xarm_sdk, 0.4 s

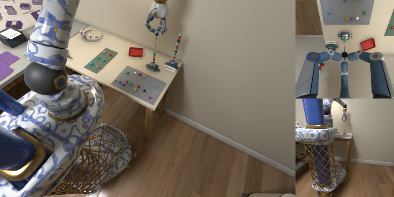R 593 -139 1044, 0 -1 -100, 50 86 0, 17, tips 0 -16 132, 14 8 132, -15 8 132. Base. Camera -61 -405 1479, 50 21 -84, 47 -88 6
arm.set_servo_cartesian([592.7, -139.5, 1043.9, -179.7, 0.3, 149.7])
arm.set_gripper_position(102)
arm.move_thumb(0.0, -16.3, 132.2)
arm.move_index(14.4, 8.4, 132.1)
arm.move_middle(-14.5, 7.8, 132.4)
base.move(0.0, 0.0, 0.0)

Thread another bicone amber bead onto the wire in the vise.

arm.set_servo_cartesian([592.8, -139.4, 1052.6, -179.7, 0.3, 149.7])
arm.set_gripper_position(117)
arm.move_thumb(0.0, -17.6, 132.1)
arm.move_index(14.8, 8.6, 132.0)
arm.move_middle(-15.8, 8.4, 132.4)
base.move(-0.1, 0.0, 0.0)
